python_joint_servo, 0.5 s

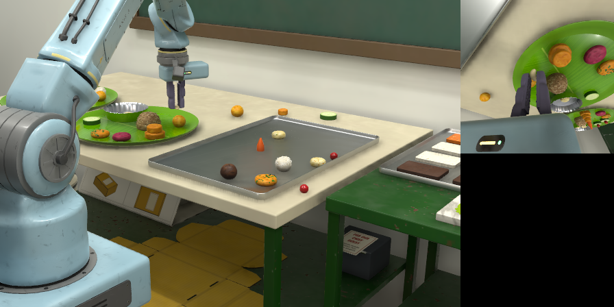R joints -9 44 25 85 -39 66 -43, 592 237 82, 0 0 -100, -90 44 0, 10. Torso joints 402. Camera -417 -755 435, 73 60 -32, 63 -77 0
arm.servo_j([-0.154, 0.763, 0.441, 1.475, -0.676, 1.155, -0.742])
arm.gripper.move(0.010)
torso.move(0.402)

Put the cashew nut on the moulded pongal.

arm.servo_j([-0.253, 0.853, 0.496, 1.320, -0.772, 1.263, -1.032])
arm.gripper.move(0.008)
